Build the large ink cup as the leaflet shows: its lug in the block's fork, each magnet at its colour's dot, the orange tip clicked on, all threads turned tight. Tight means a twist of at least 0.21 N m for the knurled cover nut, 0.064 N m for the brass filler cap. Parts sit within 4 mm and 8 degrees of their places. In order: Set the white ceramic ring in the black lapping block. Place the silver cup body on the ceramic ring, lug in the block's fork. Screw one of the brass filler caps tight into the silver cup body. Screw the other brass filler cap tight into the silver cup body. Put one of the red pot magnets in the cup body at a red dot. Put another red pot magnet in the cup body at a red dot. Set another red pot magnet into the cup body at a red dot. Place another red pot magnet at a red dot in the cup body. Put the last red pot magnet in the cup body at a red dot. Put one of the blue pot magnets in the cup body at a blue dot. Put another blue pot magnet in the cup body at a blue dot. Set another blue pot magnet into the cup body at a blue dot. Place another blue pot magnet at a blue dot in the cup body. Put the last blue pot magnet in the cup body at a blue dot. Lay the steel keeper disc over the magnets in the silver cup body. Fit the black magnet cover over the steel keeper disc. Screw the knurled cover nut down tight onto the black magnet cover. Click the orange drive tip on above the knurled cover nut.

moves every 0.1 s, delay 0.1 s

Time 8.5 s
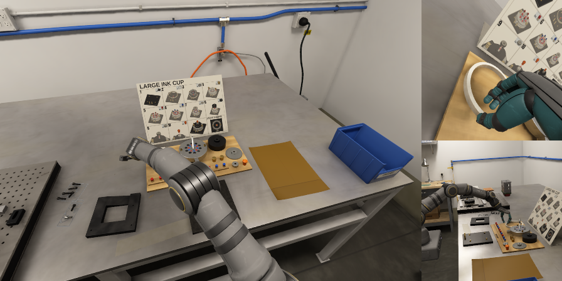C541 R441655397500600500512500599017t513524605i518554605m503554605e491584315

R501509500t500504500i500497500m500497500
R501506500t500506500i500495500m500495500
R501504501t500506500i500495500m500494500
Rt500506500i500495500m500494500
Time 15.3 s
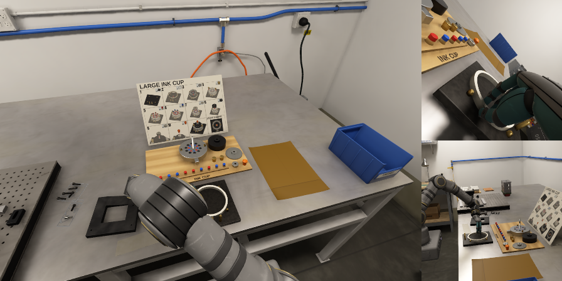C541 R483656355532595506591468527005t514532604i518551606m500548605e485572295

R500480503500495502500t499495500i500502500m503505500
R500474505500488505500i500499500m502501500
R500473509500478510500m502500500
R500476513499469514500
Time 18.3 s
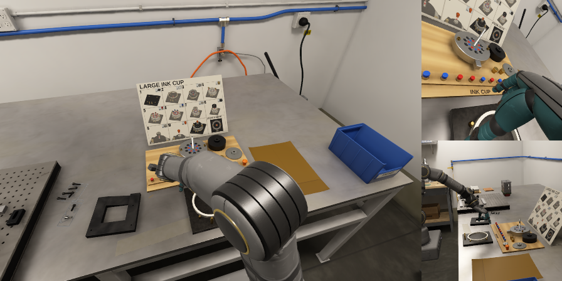C541 R480639365492600505550500587058t513491604i513586605m505536565e514552285

hold
hold
R501494501t500510501i500494500
R501488504500498501500t500516501i500488500
R501484518501493503500t500514501i500488500
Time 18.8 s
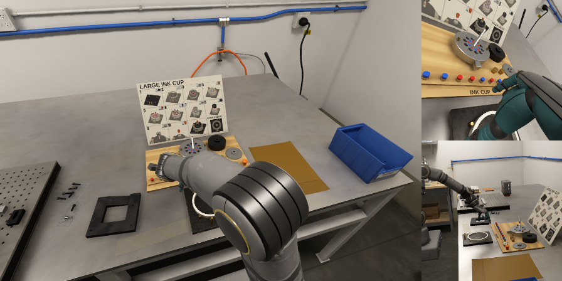C541 R480639365492600505549500587052t513495604i513582606m506536563e514551285

R501485536502486505500t500506501i500496501
R500486554503479508500t500517499i500485500m500500498
R500486566503474510500t500505500i500494500m500500499
R501485573503471511500t501514498i501485498m500500498
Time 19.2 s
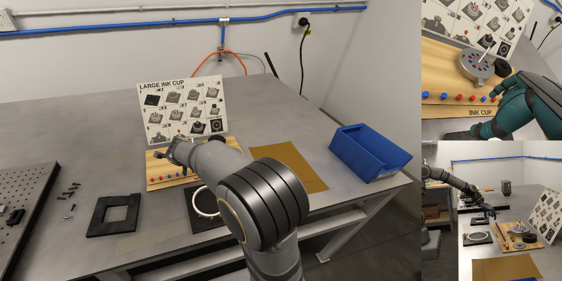C541 R480634377484599504533501594028t513511605i513568606m506536562e515552287

R502485576503470512500t500496500i500504500m500500501
R503489577503471513500t500492500i500508500
R502496575502472514500i499510500
R502511567501474513500
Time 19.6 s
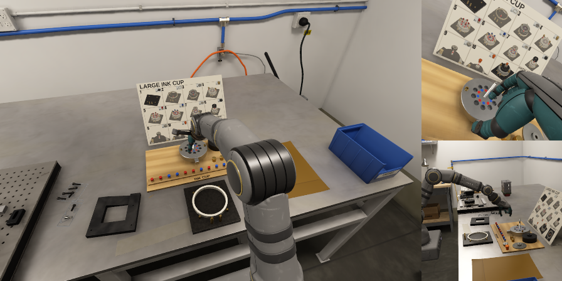C541 R479630403471596498498502600031t513509605i513570606m506536562e519558305

R502526556500478511500t500498500
R503540538500485508500
R502546523501492506500
R501540510501496503500
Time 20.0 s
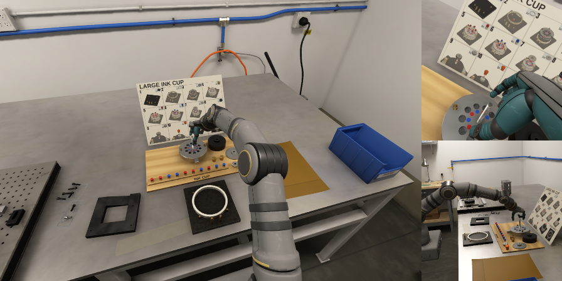C541 R479639420463592489474501597036t513506605i513572605m506536562e527577326

R501528504
R500515500
hold
hold
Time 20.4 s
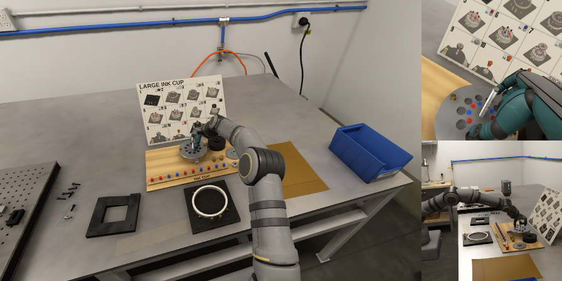C541 R479648422461592489472500596036t513506605i513572605m506536562e529585331

R500500500
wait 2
R500503500
R500506500
R500509500
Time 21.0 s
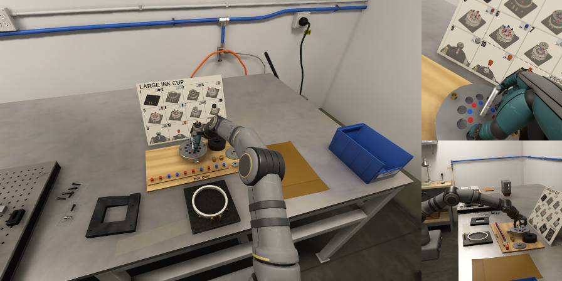C541 R479649422461592489472500596036t513506605i513572605m506536562e529585331

R501510500
R501509499
R501508500
R500505500
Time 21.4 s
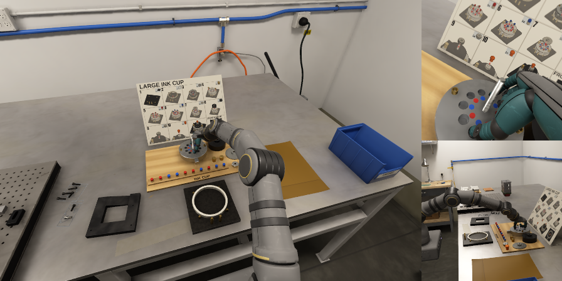C541 R479653422461592489472500596036t513506605i513572605m506536562e529587332

R500503500
hold
Ri500497500
Ri500495500
Ri500495500
Rt499506500i500495500
Rt500519498i501483498m500500498
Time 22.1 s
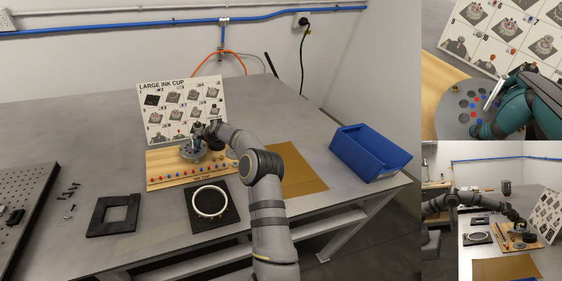C541 R479653422461592489472500596034t514506605i513569605m506536562e529587332

Rt501531494i503472493m500500497
Rt502534492i504468491
Rt502534491i504467490m500500497
Rm500500497
hold
Rm500500497
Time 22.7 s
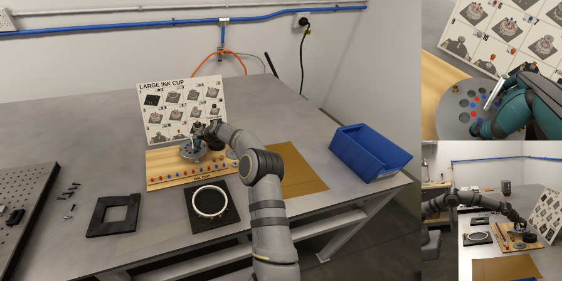C541 R479653422461592489472500596031t514509605i513568605m506537557e529587332

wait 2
R500495500m500500498
R500489500
R501480499
R502471496m500501499
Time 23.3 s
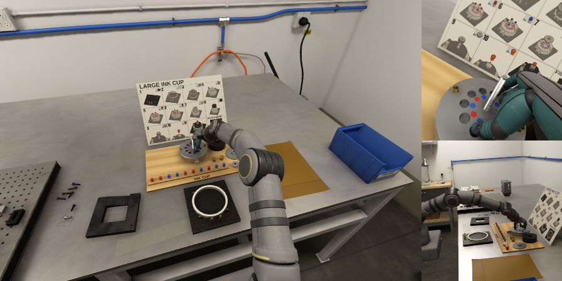C541 R479653422462592488472500596031t513509604i512568605m506537554e529587331

R506469485
R510469471
R515477454
R519486440e529454460
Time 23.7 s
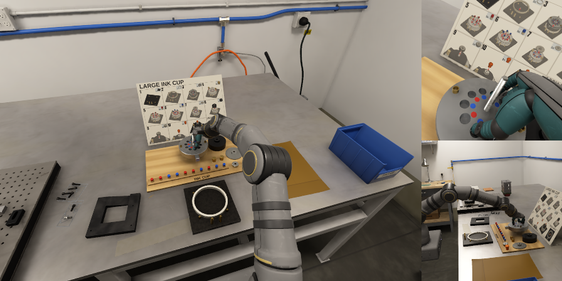C541 R480644417461591489472500596031t512509604i512568605m506538553e531578327

R521495432e531459456
R522498430e529464453
R522498429e524469451
R522498429e521473449
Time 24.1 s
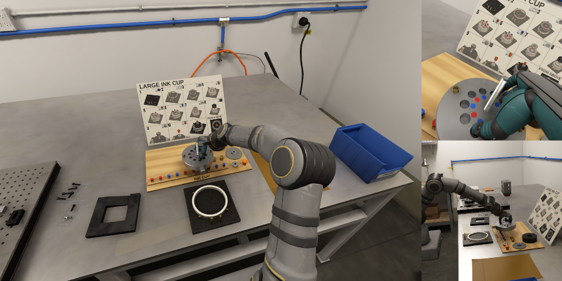C541 R486641399461591490472499596031t512509604i512568605m506538553e542563312

R522499429e519478447
R521499431e515482445
R519500437e511487448
R516500447e509491454
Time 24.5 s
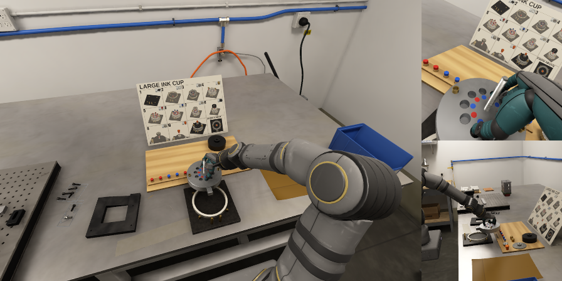C541 R494641372461592490472499596031t512509604i512568605m506538553e549555294

R512502463e508497469
R507502478e508501482
R503502490e505502493
Re502501498
